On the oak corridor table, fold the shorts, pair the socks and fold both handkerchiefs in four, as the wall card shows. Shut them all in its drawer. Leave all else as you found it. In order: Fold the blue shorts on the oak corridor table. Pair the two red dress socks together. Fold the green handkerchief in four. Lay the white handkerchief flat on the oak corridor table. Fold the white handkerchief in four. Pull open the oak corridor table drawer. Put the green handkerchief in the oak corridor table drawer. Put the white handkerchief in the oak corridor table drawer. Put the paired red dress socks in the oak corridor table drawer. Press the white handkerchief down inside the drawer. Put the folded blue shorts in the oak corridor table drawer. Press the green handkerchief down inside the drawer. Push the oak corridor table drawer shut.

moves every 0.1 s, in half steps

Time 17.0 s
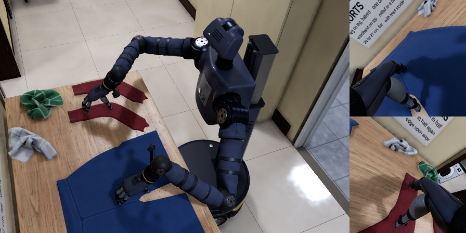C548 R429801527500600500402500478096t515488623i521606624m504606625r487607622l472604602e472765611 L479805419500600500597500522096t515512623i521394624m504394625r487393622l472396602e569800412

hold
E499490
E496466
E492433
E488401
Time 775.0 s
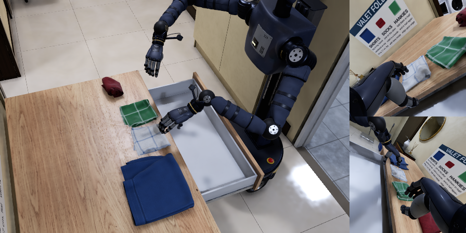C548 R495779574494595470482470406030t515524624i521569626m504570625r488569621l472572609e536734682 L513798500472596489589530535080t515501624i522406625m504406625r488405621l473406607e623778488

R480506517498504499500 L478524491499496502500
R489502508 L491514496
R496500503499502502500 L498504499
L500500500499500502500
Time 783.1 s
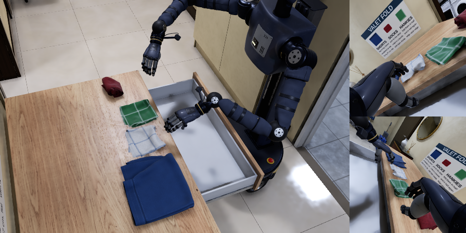C548 R492780577493595470480469407030t515524624i521569626m504570625r488569621l472572609e536735683 L520800504462591484584541535080t515501624i522406625m504406626r488405621l473406607e633784491

hold
L500500500
hold
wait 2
R504502491501508498500t500491500i500509500m500509500r500509500l500509500 L506492492501508498500
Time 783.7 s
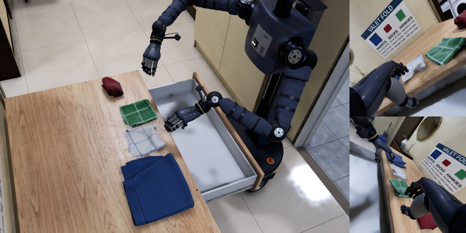C548 R492780577493595470479469407031t515524624i521570626m504570625r488570621l472572609e536735683 L521800504462591485585541535080t515501624i522406625m504406626r488405621l473406607e633784490

R510504480501518498500t500483500i500517500m500515500r500513501l500517500 L513484482499514497500
R513508469502526501500t500477501i500523500m500518501r500521501l500521498 L518476473500522496500
R514512462502530501500t500483500m500517500r500516500l500514497 L522474468502526496500e533448442
R513516460500532500500r500512499 L525472463502528496500
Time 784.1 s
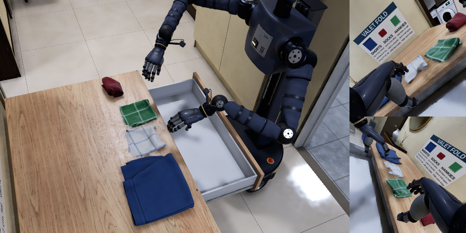C548 R494782570488595473462470413076t515501625i521593626m504591626r488591622l472594607e534731680 L525795498463592491590538520080t515501624i521406625m504406626r488405621l473406607e638777481

R510518456498534499500 L523472462503528495500
R509518455499536502500 L521472461503528495500
R506518456499536502500l501500500 L520474459502528496500
R505520453499534502500e491540445 L519474456500530496500
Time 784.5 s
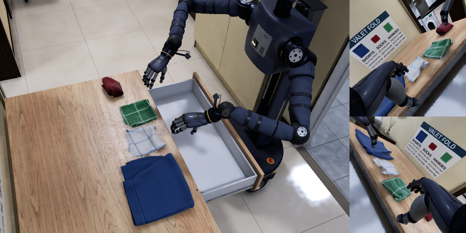C548 R496786560481595476441469426080t515500624i521594626m504594625r488595621l472595607e532739671 L529789490465594499594535501080t515501624i521406625m504406626r488405621l473406607e645764471

R506522452500534500500 L519474456501530494500
R505526449500534500500l500501500 L518474453501532494500
R503532448500534500500 L517476452501532494500
R499534446499534502500 L516476450499532493500
